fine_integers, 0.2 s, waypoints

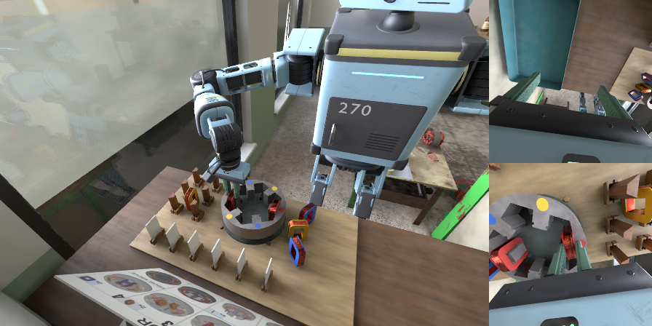R 403 -356 951, 0 0 -100, -1 -100 0, 19. L 530 372 1228, 0 0 -100, 0 -100 0, 110. Base. Camera 840 -101 1474, -71 -33 -63, -39 92 -5
40271,-35626,95068,31401,-90,-24,1856,52971,37152,122847,31378,-19,-22,11000,0,0,0

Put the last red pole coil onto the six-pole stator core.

40282,-35724,95068,31386,-91,-40,2856,52970,37142,122854,31379,-19,-22,11000,5,0,0
